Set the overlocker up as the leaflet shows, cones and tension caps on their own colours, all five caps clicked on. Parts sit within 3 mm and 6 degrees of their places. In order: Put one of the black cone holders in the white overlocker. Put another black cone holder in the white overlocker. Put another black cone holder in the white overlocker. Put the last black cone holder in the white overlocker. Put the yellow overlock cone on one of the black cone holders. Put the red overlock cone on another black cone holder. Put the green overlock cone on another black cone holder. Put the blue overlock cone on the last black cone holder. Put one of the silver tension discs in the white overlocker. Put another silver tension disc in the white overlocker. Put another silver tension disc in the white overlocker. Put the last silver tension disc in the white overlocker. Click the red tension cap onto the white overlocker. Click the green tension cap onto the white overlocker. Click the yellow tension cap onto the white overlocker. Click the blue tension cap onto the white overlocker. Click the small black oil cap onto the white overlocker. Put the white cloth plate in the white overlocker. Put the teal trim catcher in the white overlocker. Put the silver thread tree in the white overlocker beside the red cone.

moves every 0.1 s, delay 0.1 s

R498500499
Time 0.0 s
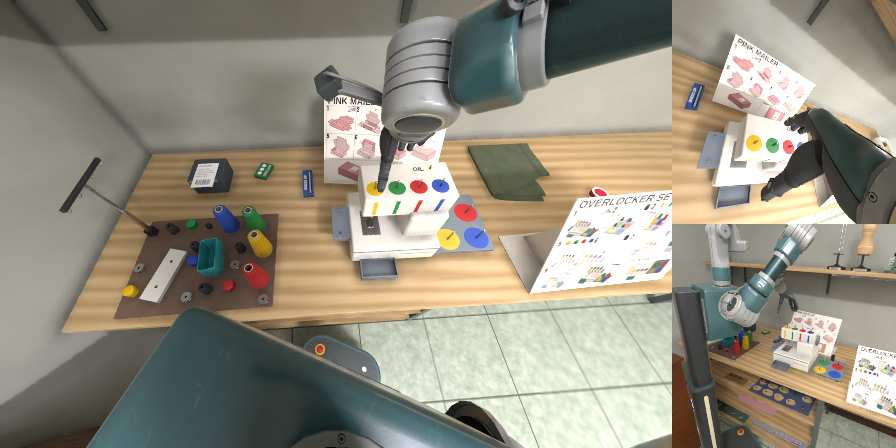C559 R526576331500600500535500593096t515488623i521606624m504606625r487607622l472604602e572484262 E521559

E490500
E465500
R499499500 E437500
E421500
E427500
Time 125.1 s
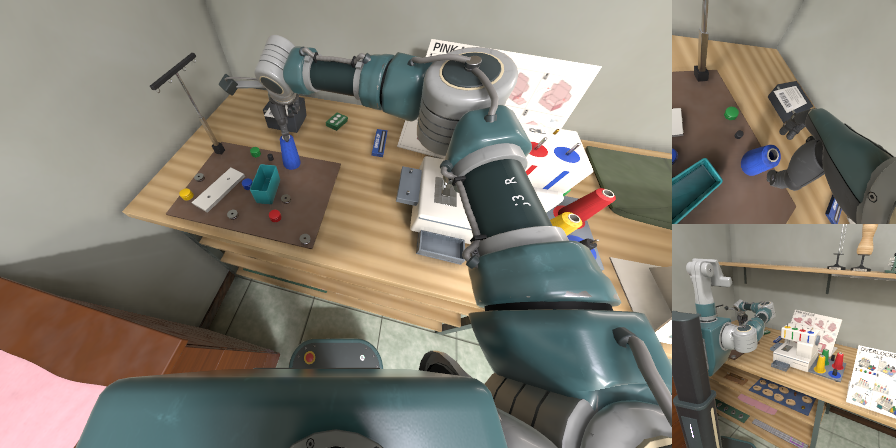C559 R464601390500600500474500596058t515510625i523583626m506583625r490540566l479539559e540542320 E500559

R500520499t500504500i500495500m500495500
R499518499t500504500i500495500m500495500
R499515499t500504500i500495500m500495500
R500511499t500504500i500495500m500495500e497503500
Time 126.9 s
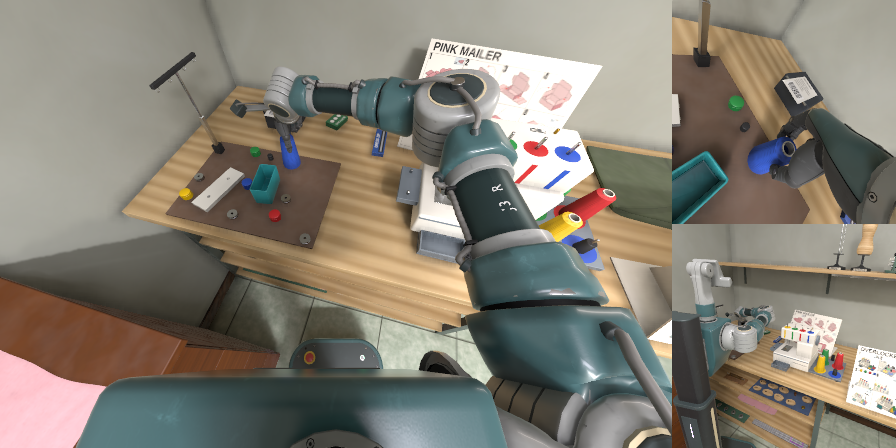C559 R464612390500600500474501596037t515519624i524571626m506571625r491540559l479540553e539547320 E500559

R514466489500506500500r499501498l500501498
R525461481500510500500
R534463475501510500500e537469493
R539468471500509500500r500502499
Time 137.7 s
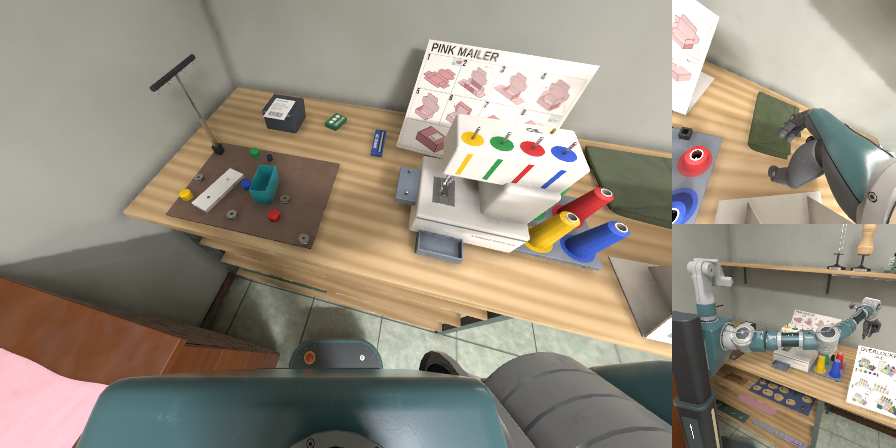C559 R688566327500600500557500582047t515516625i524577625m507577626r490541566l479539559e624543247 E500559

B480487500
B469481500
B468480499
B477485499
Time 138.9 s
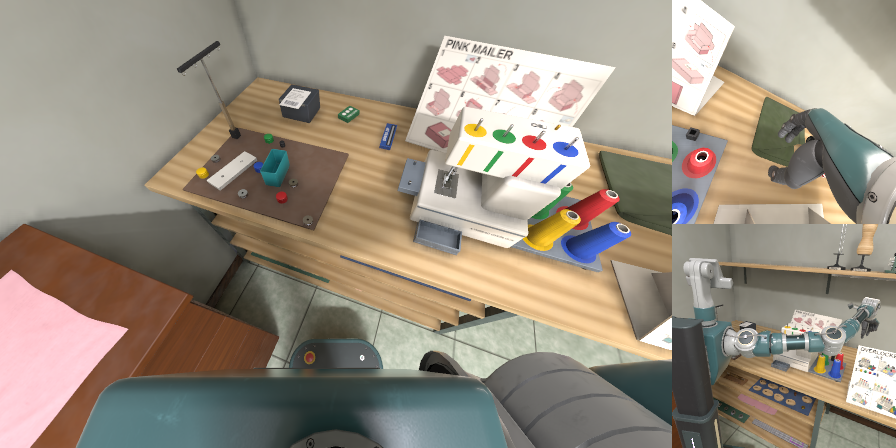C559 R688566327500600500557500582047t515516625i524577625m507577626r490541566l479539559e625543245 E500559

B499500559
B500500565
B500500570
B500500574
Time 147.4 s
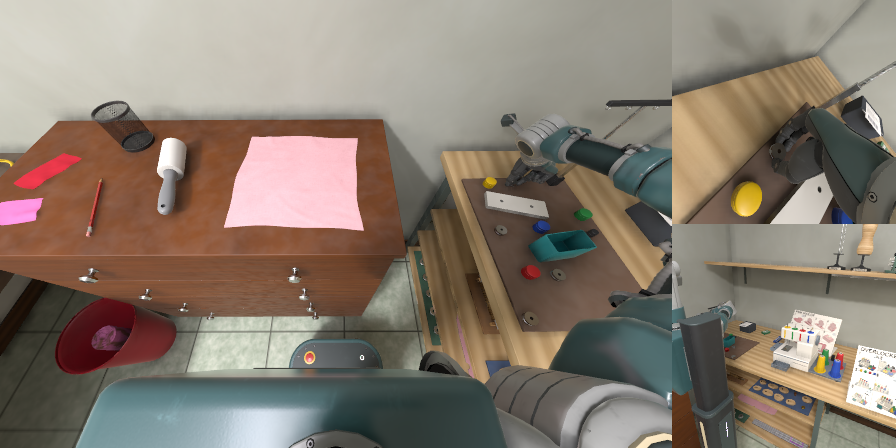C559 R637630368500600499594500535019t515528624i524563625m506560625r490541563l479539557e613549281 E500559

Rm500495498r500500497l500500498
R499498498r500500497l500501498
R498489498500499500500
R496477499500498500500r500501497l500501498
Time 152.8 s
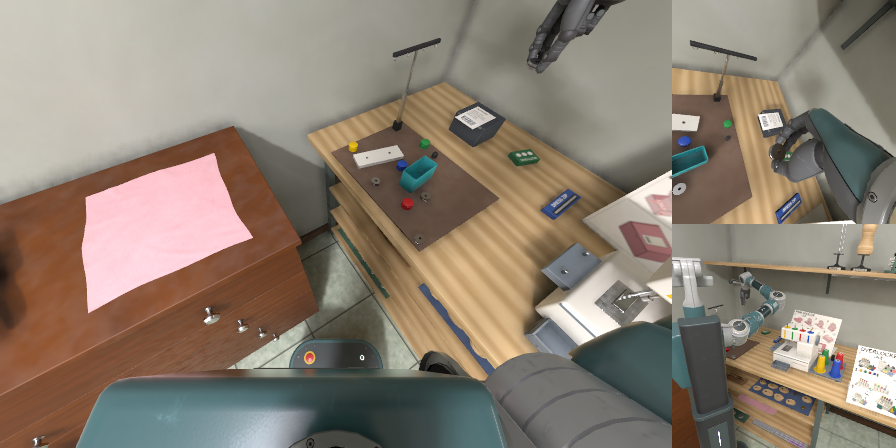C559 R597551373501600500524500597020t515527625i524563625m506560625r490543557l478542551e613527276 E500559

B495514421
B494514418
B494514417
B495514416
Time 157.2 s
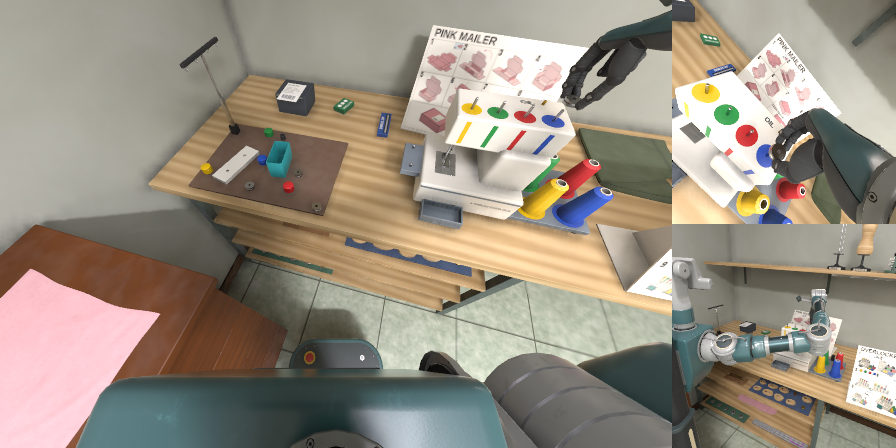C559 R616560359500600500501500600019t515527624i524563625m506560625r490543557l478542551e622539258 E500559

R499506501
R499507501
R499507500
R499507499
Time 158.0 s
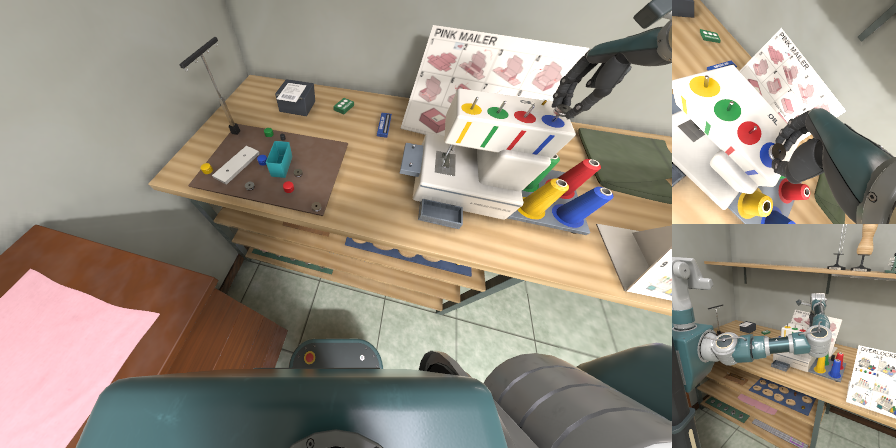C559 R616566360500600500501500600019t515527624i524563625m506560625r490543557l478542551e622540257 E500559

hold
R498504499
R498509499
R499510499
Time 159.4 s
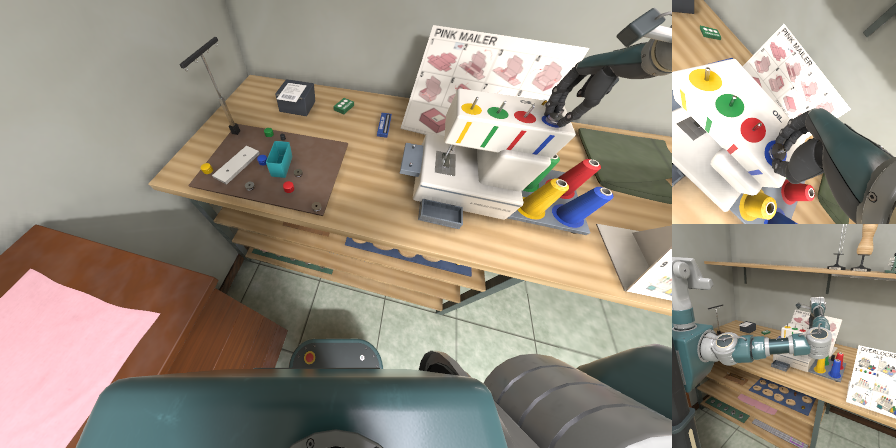C559 R616570360500600500501500600020t514527624i524563625m506560625r490543557l478542551e623541256 E500559

R498497498t500498500i500502500m500502500
R495488498t501498500i500503500m500503500
R489478498501499500500t501497500i500503500m500503500e498491503
R473473497501498500500t501493500i500508500m500512500r500499502l500500502
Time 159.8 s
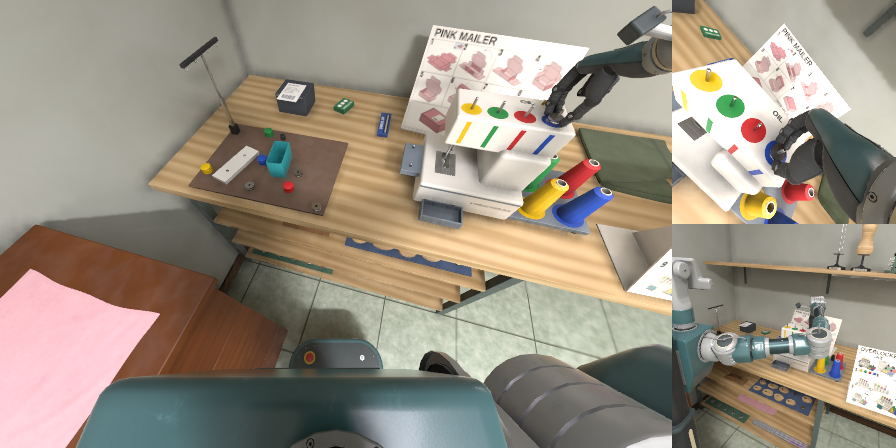C559 R615569360500600499501501600024t514525624i524565625m506562626r490543557l478542551e623541257 E500559

R458474495500497500500t500490500i500511500m500515500r500497504l500499503
R446481495500497499500t500493500r500498506l501497504
R443487496500497499500t500497500r500499504l501498505
R442495497500497500500i500502500m500501500l500500503
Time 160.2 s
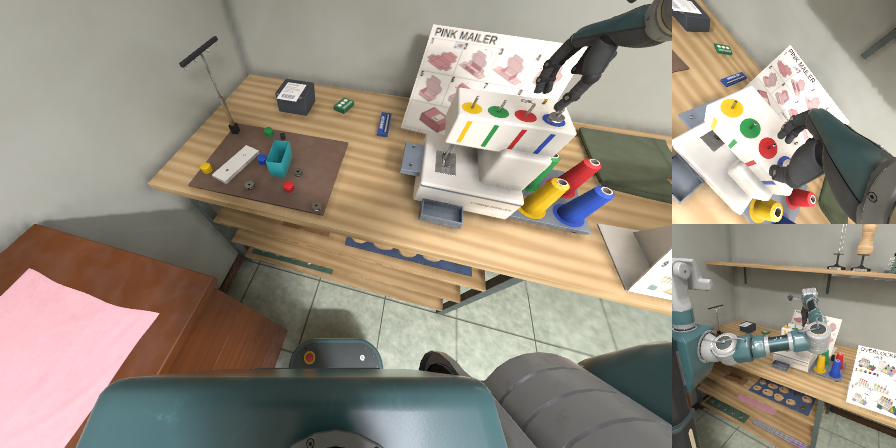C559 R600559359500600500498500600045t514516625i524576625m506577626r490540560l478540554e621536259 E500559

R441501498500497501500r500500502l500500503e494489513
R441507498r500500502
R442510499500498500500r500500502
R443515500r500500502l501500501
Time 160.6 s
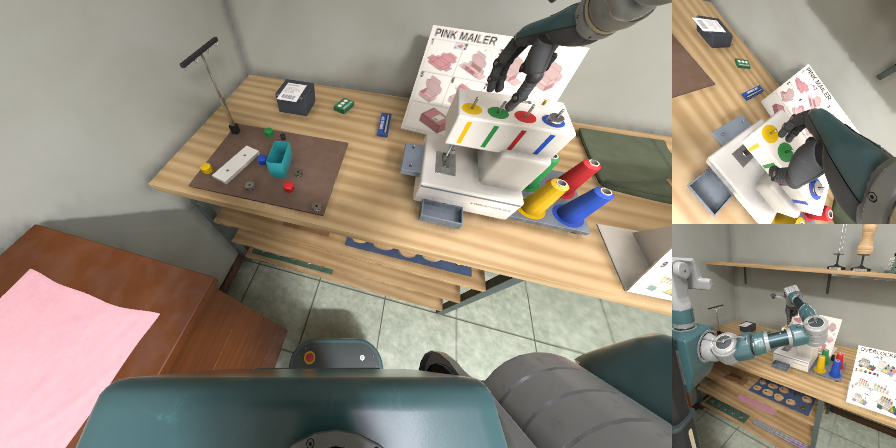C559 R576559358501600500494500600047t515516625i524577625m506578626r490540564l478539558e619532265 E500559

R443517501
R443518501500498501500e484490526
R444519500l500500501e482490527
R445520500500498500500e480492529
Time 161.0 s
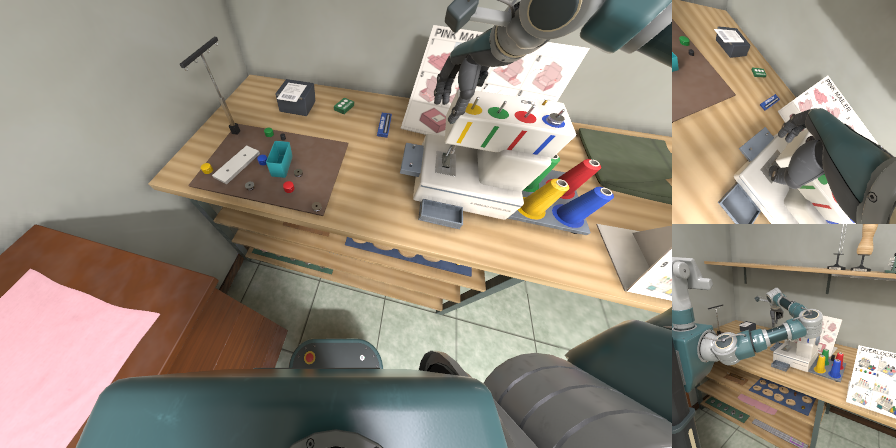C559 R553566359500600500492500600047t515516625i524577625m506578626r490540566l479539559e613528276 E500559

R445521501500498500500e476494532
R445520502500498500500e473494532
R444520501501498500500e470497533
R444520501501497500500e467499533
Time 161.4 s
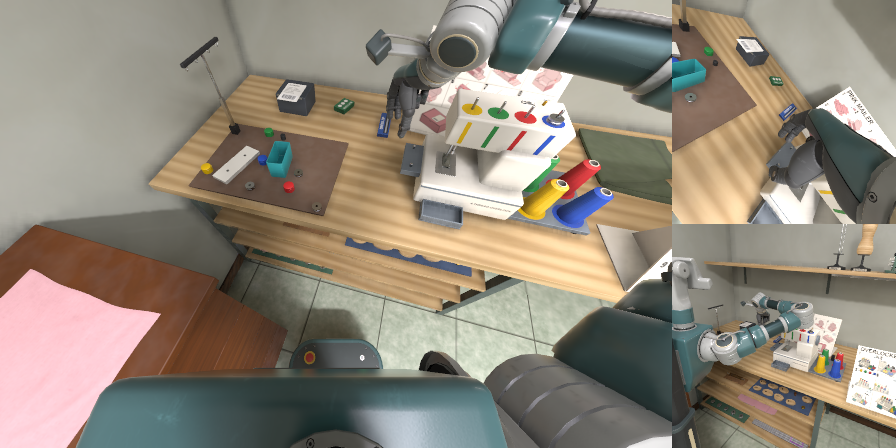C559 R530575359501600500489500599047t515516625i524577625m506578626r490540566l479539560e602525289 E500559

R445520501e464499532
R445519501500498501500e460501531
R445519501500497501500e459504529
R444519501500496500500e457506527
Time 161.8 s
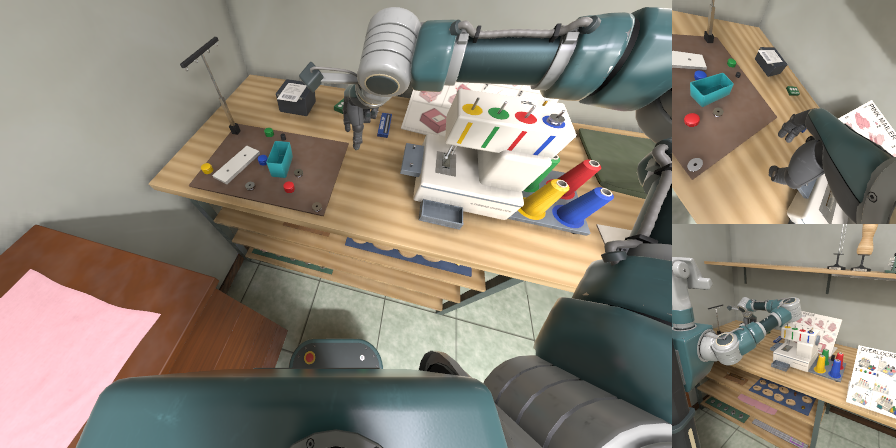C559 R507583360501600500486500599047t515516625i524577625m506578626r490540566l479539560e587524303 E500559

R444519501500497500500e455507525
R444518501501497500500e453509522
R444517501501496501500e453511519
R444517501500495501500e453513516
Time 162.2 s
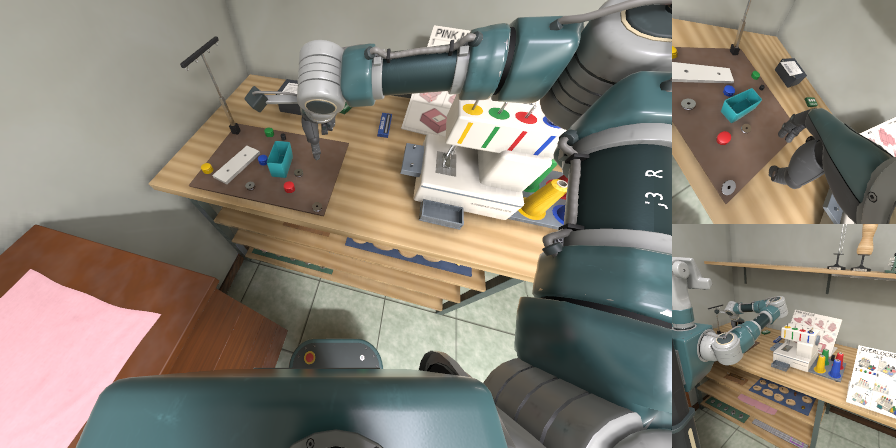C559 R487591361501600500482501598047t515516625i524577625m506578626r490540566l479539560e568527313 E500559

R445518502500495500500e451513513
R446523502500495500500e450519511
R448526503501495500500e453523508
R452529504501495501500e456525505
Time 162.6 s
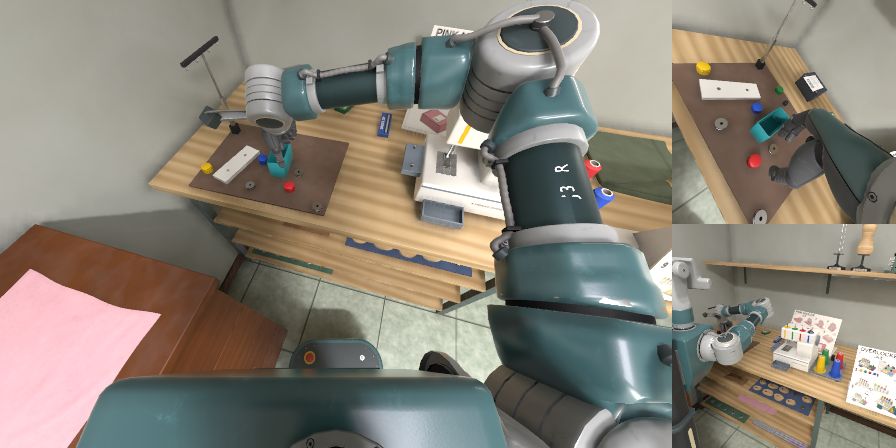C559 R462600362501600500474501597047t515516625i524577625m506578626r490540566l479539560e547532319 E500559

R456529504501496501500e462536503
R462528504501497500500e468546501
R469527504500498500500
R476523504500498500500e477538496
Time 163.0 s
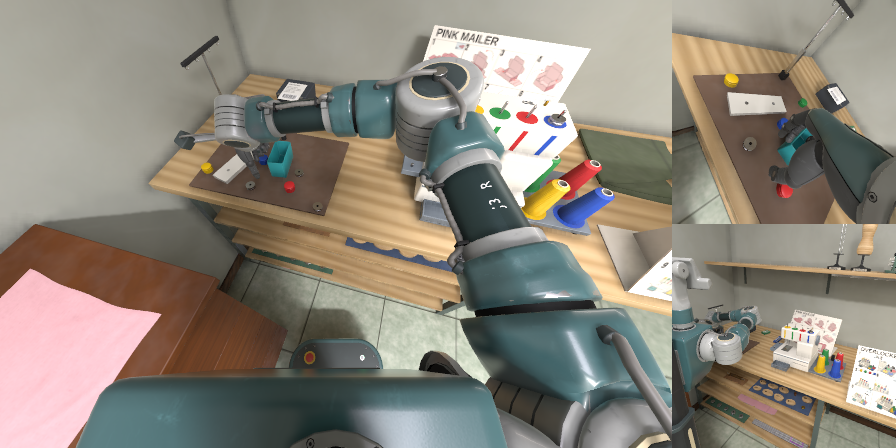C559 R443612364501600500468500595047t515516625i524577625m506578626r490540566l479539560e531546320 E500559

R481520502e482534495
R489517500501499501500e490528496
R495512500e496518497
R499507500e500511498
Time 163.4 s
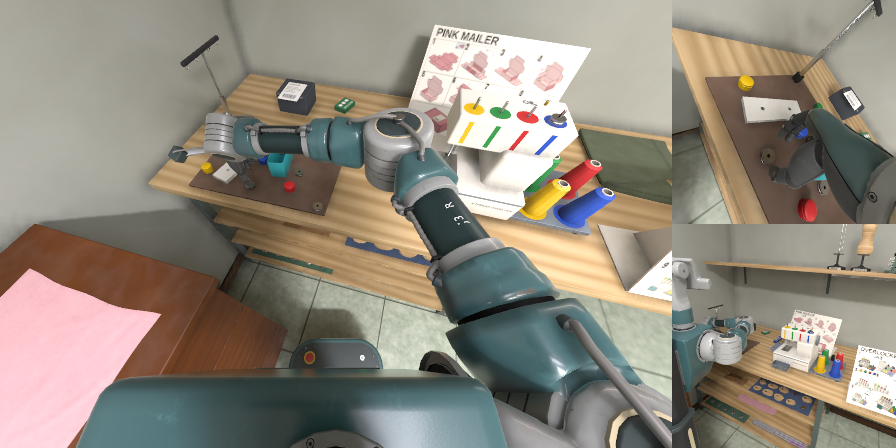C559 R435620365501600500466500594047t515516625i524577625m506578626r490540566l479539560e523559318 E500559

hold
hold
hold
hold
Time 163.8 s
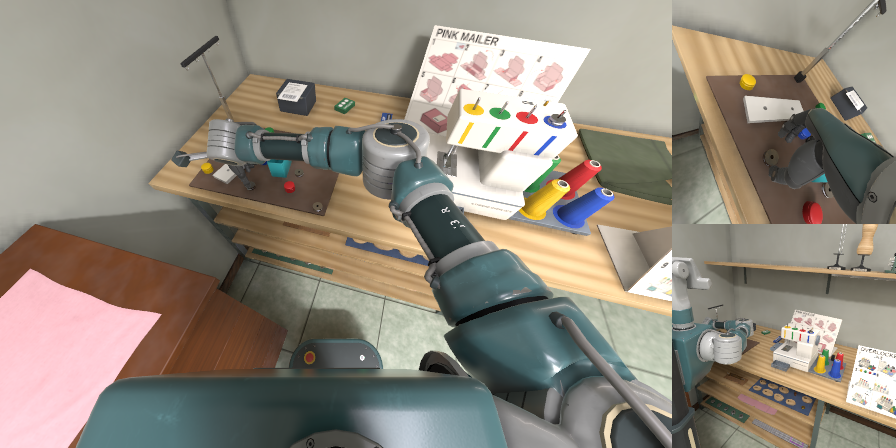C559 R435623365500600500466500594047t515516625i524577625m506578626r490540566l479539560e523562318 E500559

R501500499
R502500499
hold
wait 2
R501507497500500499500t500505500i500495500m500494500e500510498
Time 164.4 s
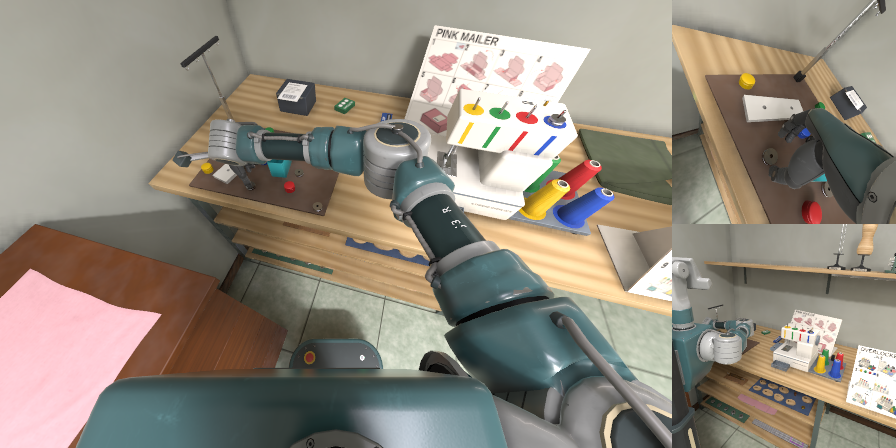C559 R435623365500600500466500594047t515516625i524577625m506578626r490540566l479539560e523562318 E500559

R501515497e499520496
R501517497t500505500i500495500m500494500e499521496
R500512499t500505500i500495500m500494500e500516496
R501507499t500504500i500495500m500494500e500513497
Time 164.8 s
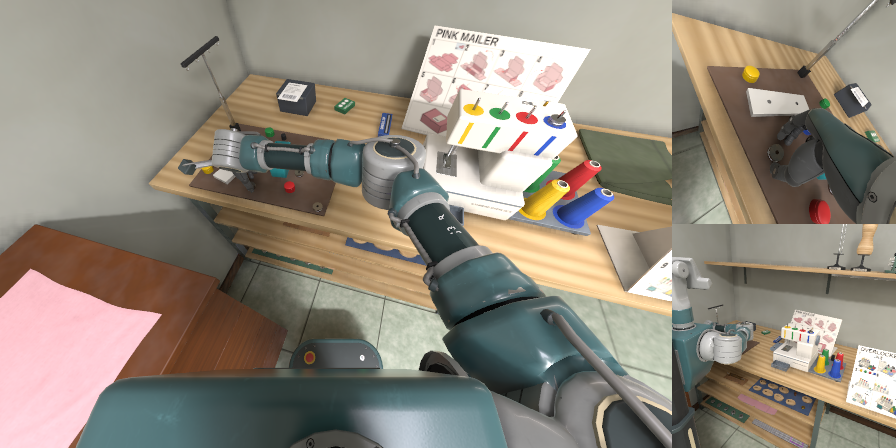C559 R435628364501600500466500594036t515521625i524572625m506571626r490540566l479539560e523568317 E500559

R500505499t500504500i500495500m500494500e499510497
Rt500505500i500495500m500494500
R500501499t500505500i500495500m500494500
Rt501506500i500494500m500494500
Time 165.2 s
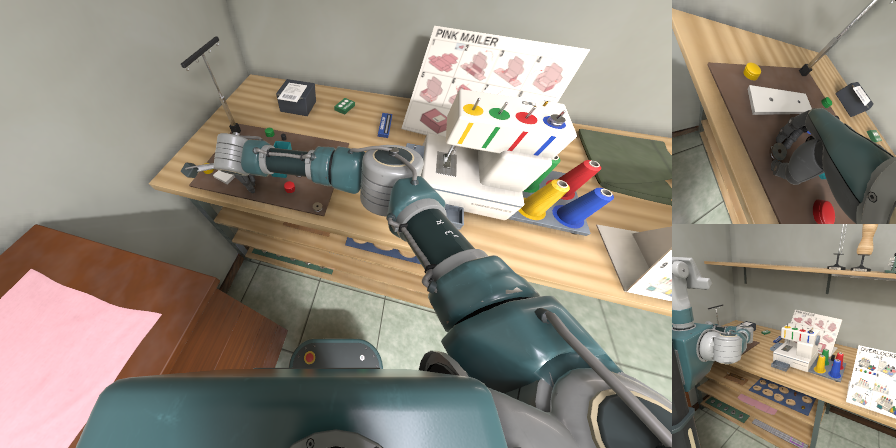C559 R435630364501600500466500594025t514525625i524566626m506564626r490540566l479539560e523572316 E500559

Rt501507500i500494500m500494500
Rt501504499i500499499m500498499
Rt501508498i499498499m500498498r500500499l500500499
Rt501513496i499496498m500496497r500500497l501500497
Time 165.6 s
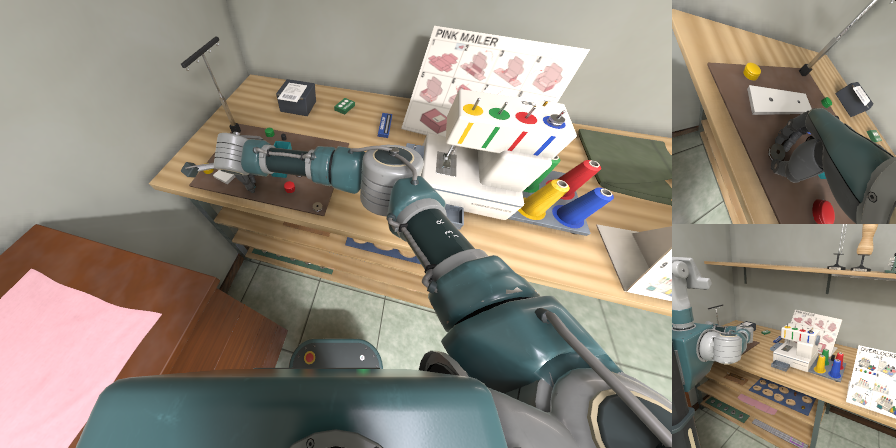C559 R435630365501600500466500594021t515526625i524563626m506560626r490540566l479539560e523572316 E500559

Rt501515496i499494498
Rm499495498r500500497l501501497
Ri499493498m499494498r500500497l501500497
hold
Rr500500497l500500498
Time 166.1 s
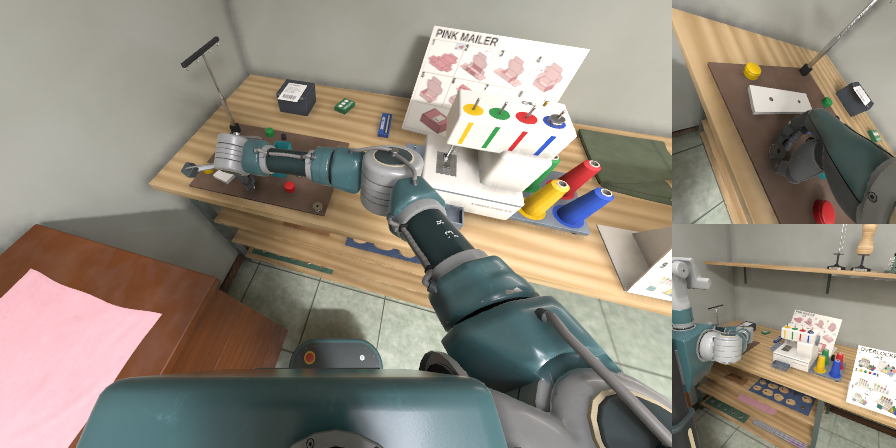C559 R435630365501600500466500594019t515528624i524563625m506560625r490540562l479540556e523572316 E500559

R500499499
R502489499m500495498r500501497l500500498
R506476499500501500500
R517465498r500501498l500501498
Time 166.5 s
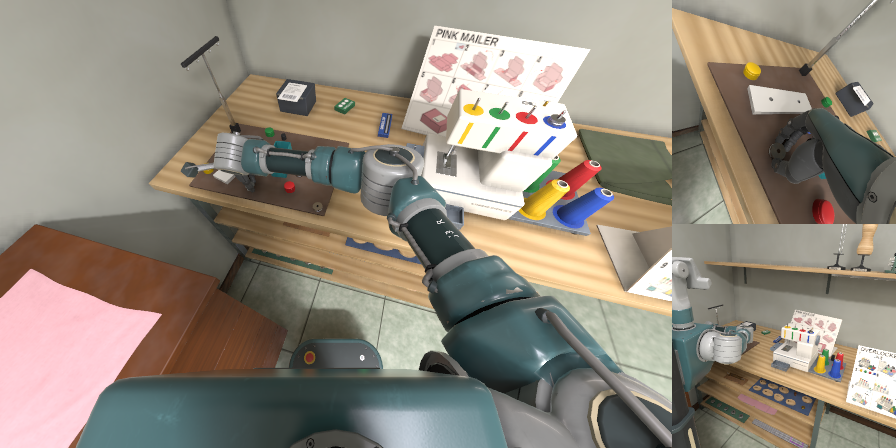C559 R436630364501600500466500594019t515528624i524563625m506559625r490540559l479540554e524571316 E500559

R530460497500501500500t500511497i499494498m500496498
R540459497500501500500t500510498i499495499r500501499e542481508
R545461496500501500500t500511497l500501499e545479506
R547464496500502500500t501512497i499494498m500495498r499501499
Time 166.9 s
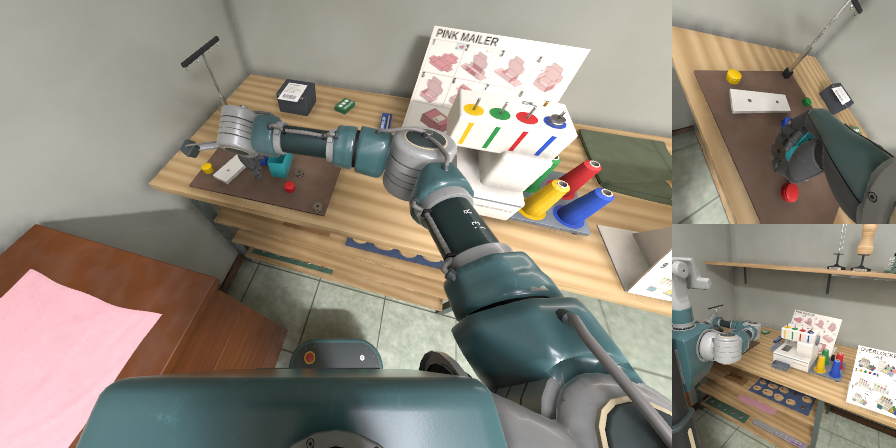C559 R446613364501600500468500595019t515528624i524563625m506560625r490541557l479540552e536564319 E500559

R549467497t501513497i499493498r499501499l500501499
R551471497r499501499
R552474497499501499500e549488492
R554477497r500501500e548489489
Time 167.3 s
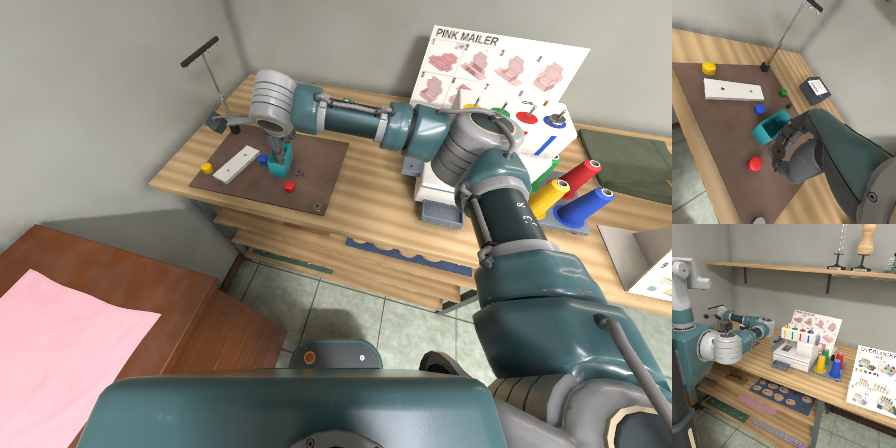C559 R467599363500600501469499595019t514528624i524563625m506560625r490542556l478542551e556558319 E500559

R554479497e547489486
R555482497e548493482
R554482497500501500500e547492479
R554483497t501509498i499495499m500496499
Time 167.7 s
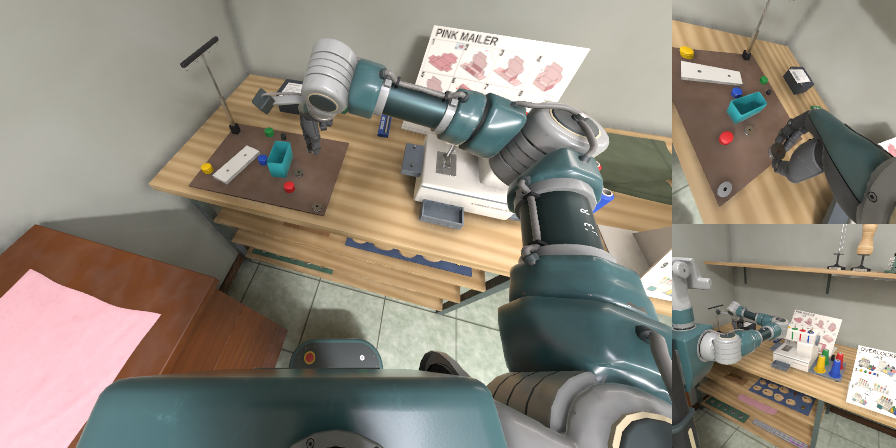C559 R490590362500600500470500595019t514528624i524563625m507560625r490543556l478542551e576554313 E500559

R554482496
R554481496
R554480495l500500501
R554479495e536492467
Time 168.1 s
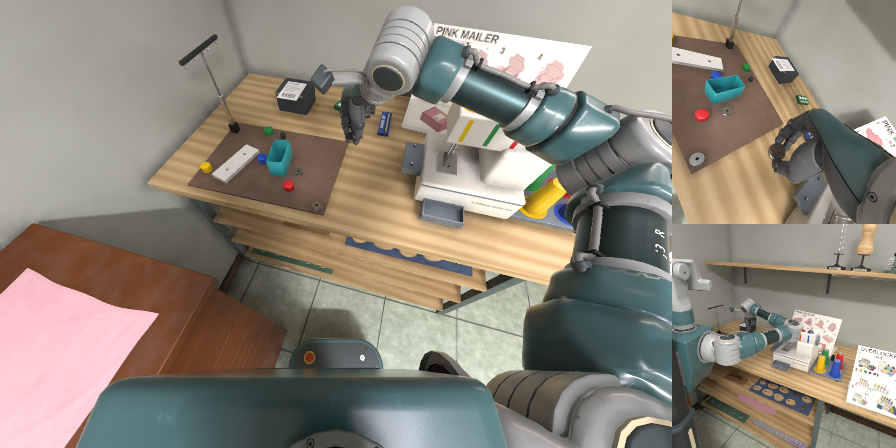C559 R513582361500600500471500596019t515528624i524563626m507560626r490543556l478542551e594550303 E500559

R553479495
R553479496
R553479497500501499500
R553477497
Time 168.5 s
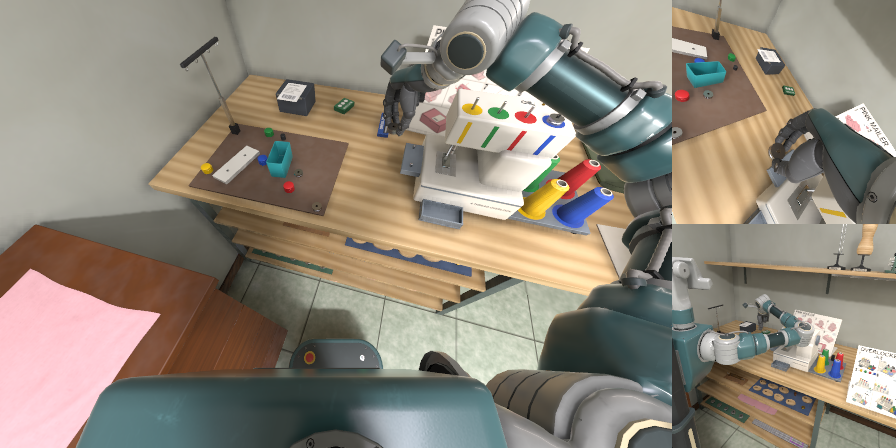C559 R535575360500600500471500596019t515528625i524563626m507560626r490543556l478542551e607549289 E500559

R552476498
R552476500
R552477502499501500500e512494478
R553479503
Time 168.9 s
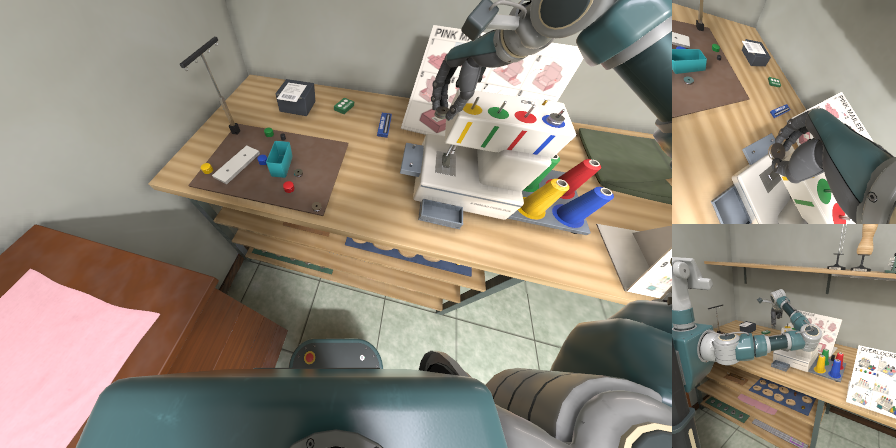C559 R555566360500600500472500596019t515528625i524563626m507560626r490543556l478542551e615547278 E500559

R554482504500501499500
R553488505500501499500
R551493505500502499500
R546498503t501511498i498493498m499495498l501500500
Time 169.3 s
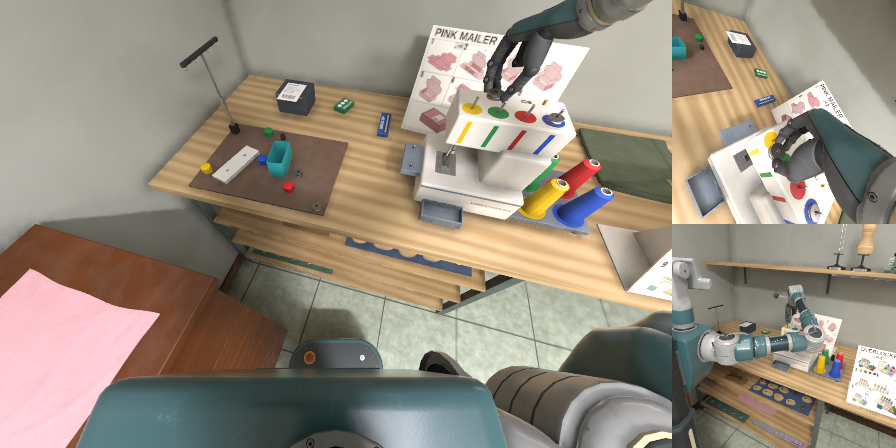C559 R581558362500600500473501596019t515528625i524563626m507560626r490543556l478542551e618546272 E500559

R541501502t501512497m499494497
R533504501t501509498i499494498m500496498
R525505501
R515507500500501500500
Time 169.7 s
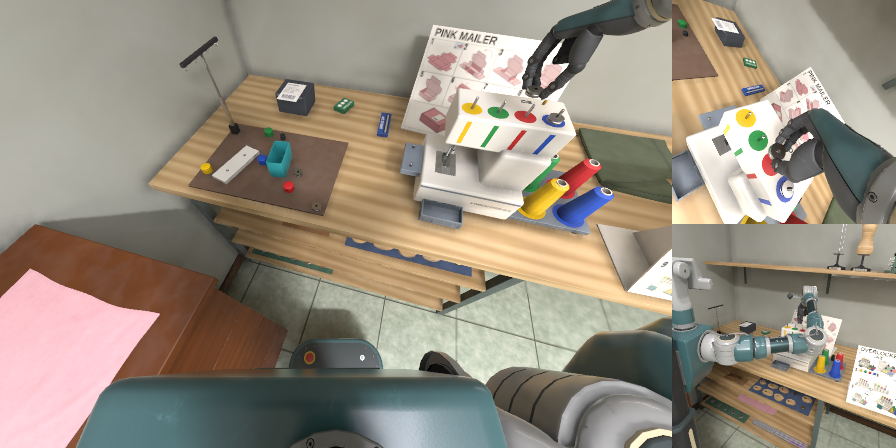C559 R599558363501600499475501597019t515528625i524563626m506559625r490543556l478542551e619546269 E500559

R507509500
R502506499
hold
hold
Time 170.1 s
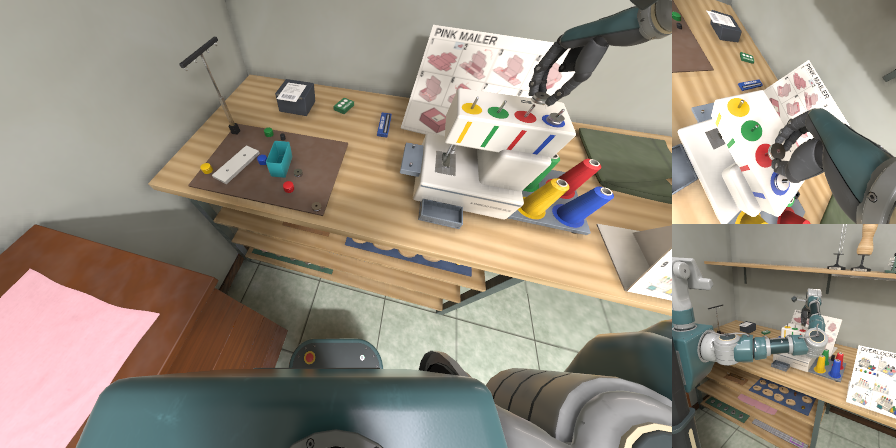C559 R603561364500600499475501597019t515527625i524563625m507560625r490543556l478542551e620547268 E500559

R498499499
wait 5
R498499499
R497499499
hold
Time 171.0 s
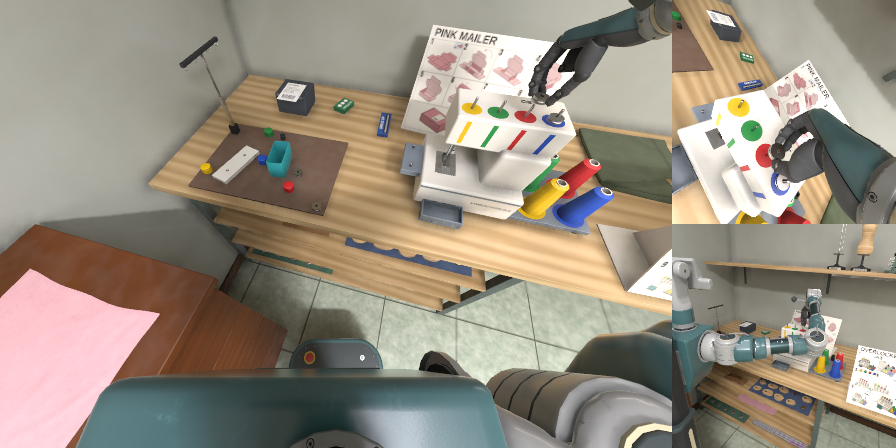C559 R603561364501600499475501597019t515527625i524563625m507560625r490543556l478542551e620547268 E500559

hold
hold
R499501499
R499503500
R499504499
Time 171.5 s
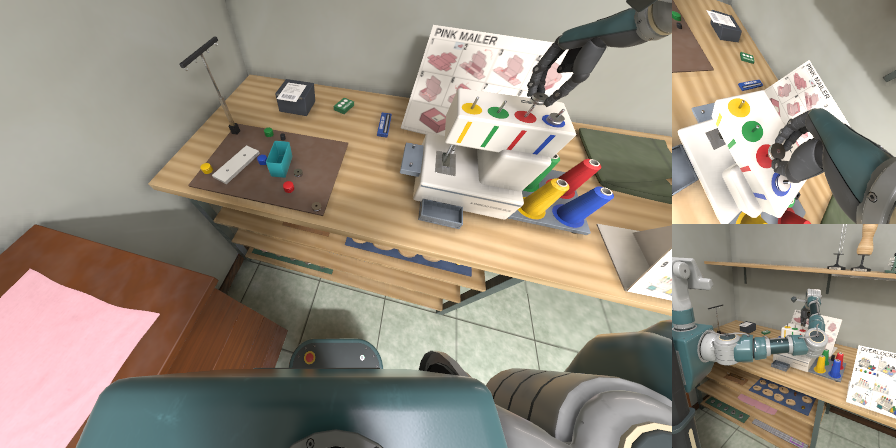C559 R603562364501600499475501597019t515527625i524563625m507560625r490543556l478542551e620548268 E500559

R499505499
R499507499
R498508499e501499496
R498505499
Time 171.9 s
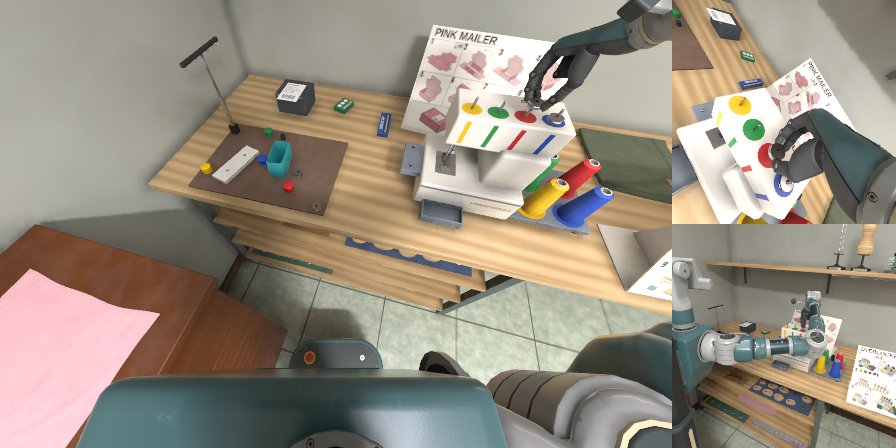C559 R603565364501600499475501597019t515527625i524563625m507560625r490543556l478542551e620548267 E500559

hold
hold
R499504499
R499509499
R499511498
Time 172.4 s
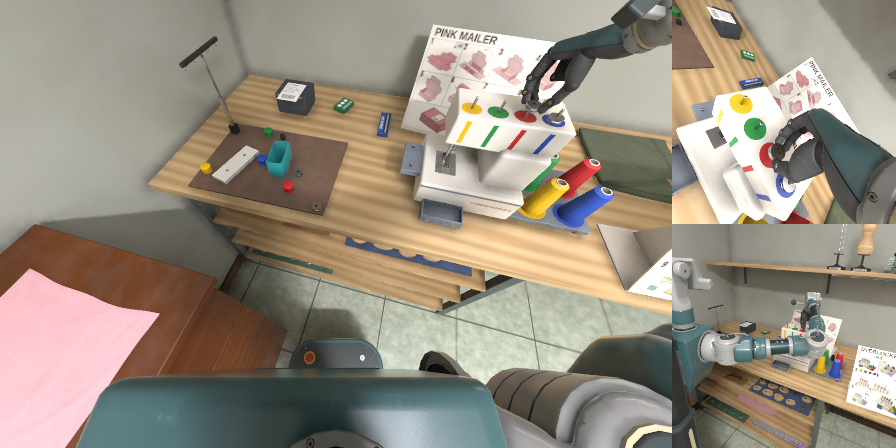C559 R603566364501600499475501597019t515527625i524562625m507559625r490543556l478542551e620548266 E500559

R499508499
R498505499
R498502499
hold
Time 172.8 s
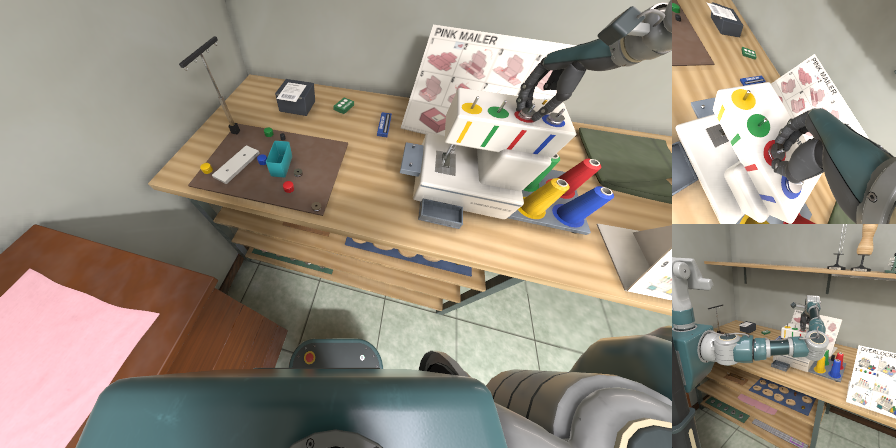C559 R603570364501600499475501597019t515527625i524562625m507559625r490543556l478542551e621549265 E500559

R499500499t502511497m499497499
hold
hold
R498501499t501505499i499497499m500498499
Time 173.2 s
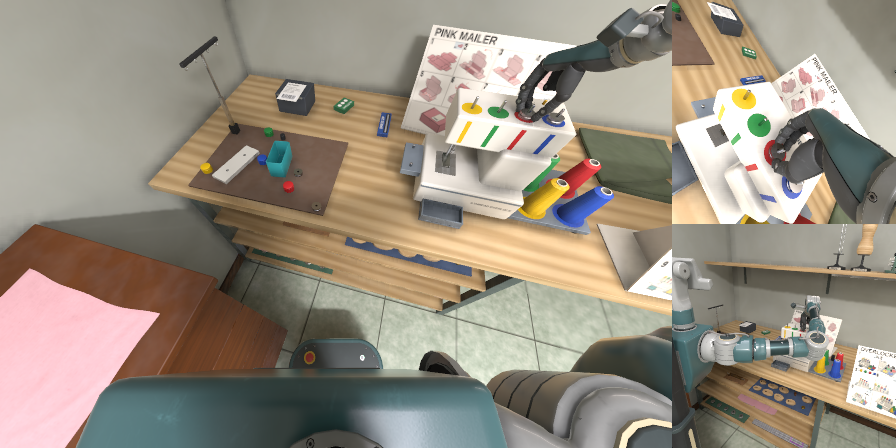C559 R603570364501600499475501597019t515527624i524563625m506560625r490543556l478542551e621549265 E500559

R498502499t500499500i500499500m501500500
R499501499t500499500i500501500m501501500
R498498499t500498500i500502500m500502500
R496490499t500498500i500503500m500503500
R491479500t500497500i500503500m500503500
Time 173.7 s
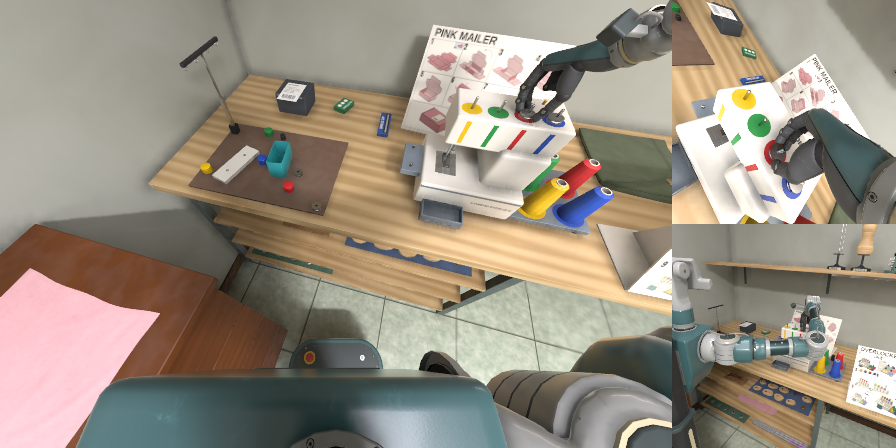C559 R603570364501600499475501597022t514525625i524564625m507561626r490543556l478542551e621549265 E500559

R477474503t501493500i500508500m500511500r500498503l500498502
R462475507501501500500t501490500i500512500m500515500r500499503l500499503
R451483509t501493500r500498506l501498506
R447490508500502500500t500497500r500500504
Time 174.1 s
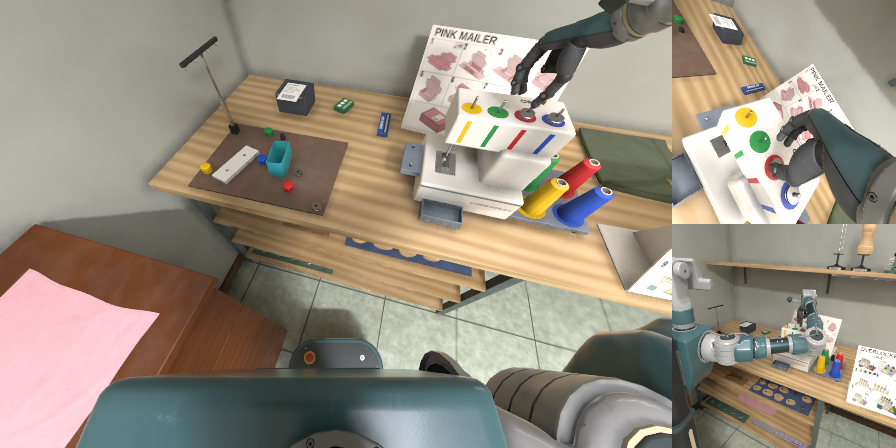C559 R597563366500600500476501597034t515521625i524570625m507568626r490542558l478541552e618547271 E500559

R445500506500502500500l500500503e489497521
R445509505500502500500r500500502l500500502e490498518
R446516505500502500500r500500502
R447520506500503500500r500500502
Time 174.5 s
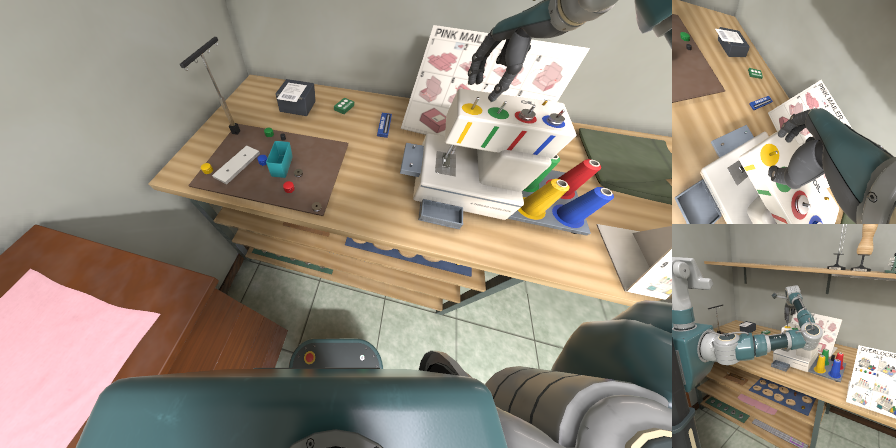C559 R572561369501600500478500598047t515516625i524578625m507578626r490541563l478540558e614546279 E500559

R448522507501503500500r500500502l501500501
R449523507501503500500
R450524506500503501500r500499501
R451525506500503501500
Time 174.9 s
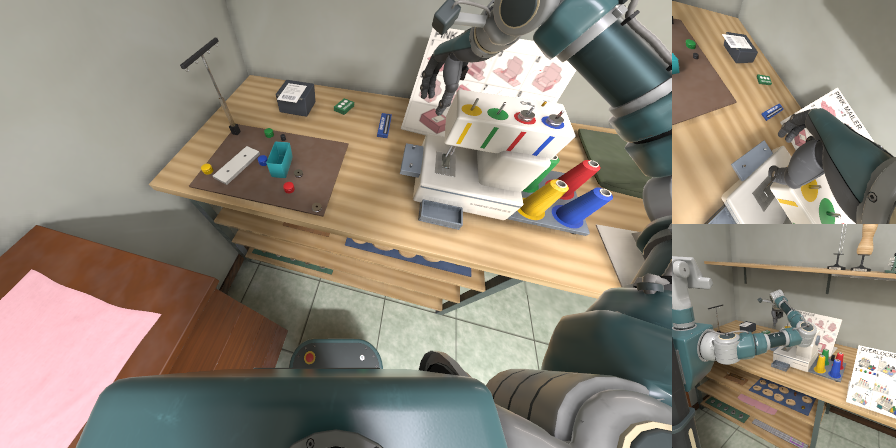C559 R554570372501600500482500598047t515516625i524578625m507578626r490541565l479539559e607548289 E500559

R451525506500503500500e477505525
R450524507500504500500e474504525
R450524506501504500500e471505525
R450525505501503500500
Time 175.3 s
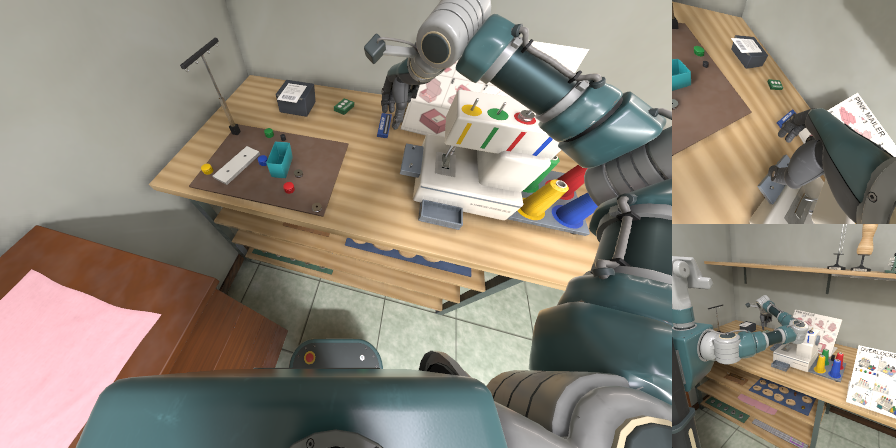C559 R533580375501600500487501599047t515516625i524578625m507578626r490540566l479539559e597551300 E500559

R450524504500503500500
R450525502500504500500
R450526501501504500500
R451527500501503500500
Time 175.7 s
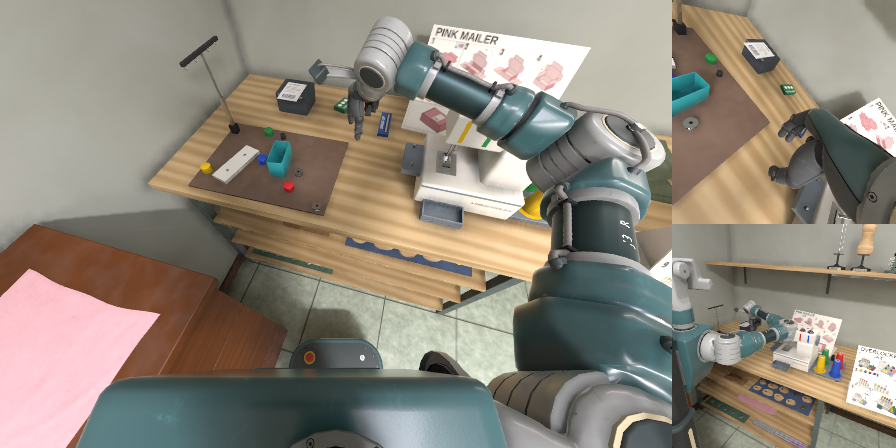C559 R510591377501600500493500600047t515516625i524578625m507578626r490540566l479539559e583554310 E500559

R452530500500502500500e462512515
R454531501500502500500
R457531501500503500500
R460530500
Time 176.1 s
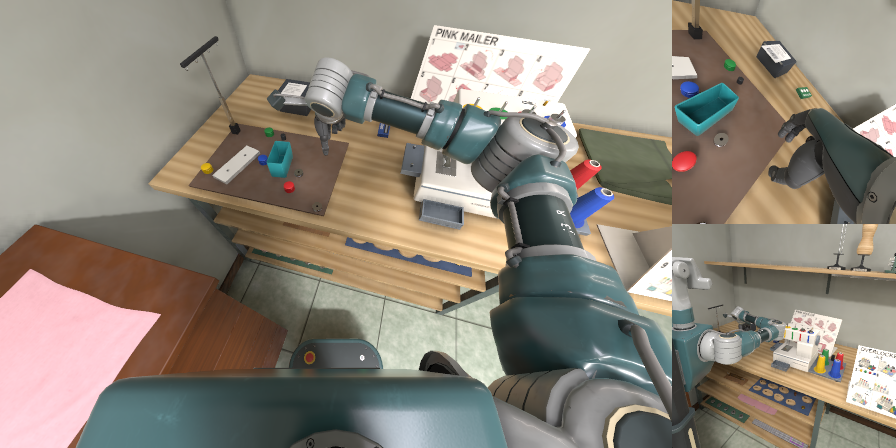C559 R493602377501600500496500600047t515516625i524578625m507578626r490540566l479539559e567559316 E500559

R465527500501502501500
R471524500
R477521500501501500500
R482519500500501500500
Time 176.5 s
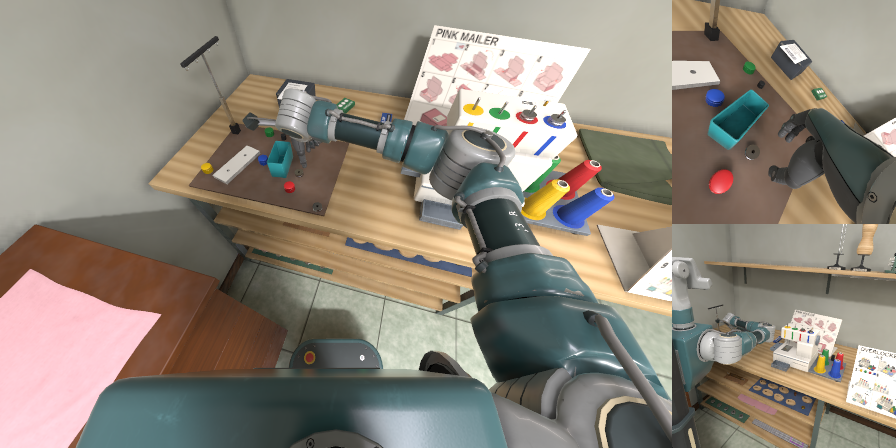C559 R476616378500600500499500600047t515516625i524578625m507578626r490540566l479539559e553566318 E500559

R488515500e487505500
R494512499
hold
R499502499
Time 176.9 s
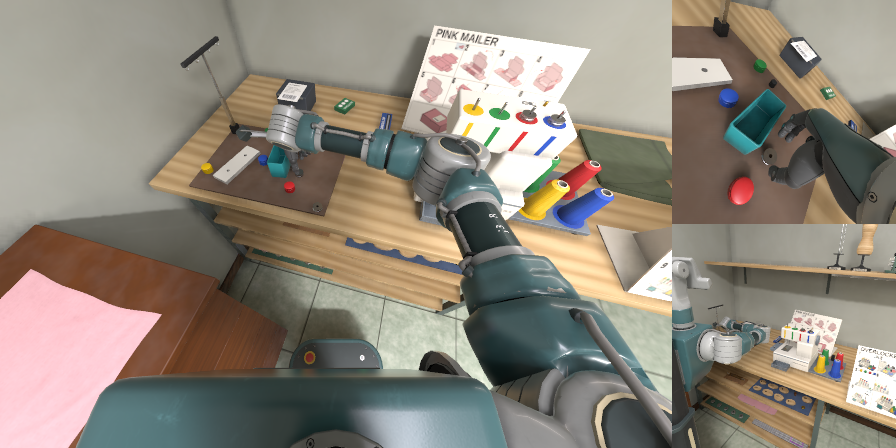C559 R471623378500600500500500600047t515516625i524578625m507578626r490540566l479539559e547569318 E500559

hold
hold
R499507498t500503500i499497500m500497500
R499514498t500505500i499495500m500495500
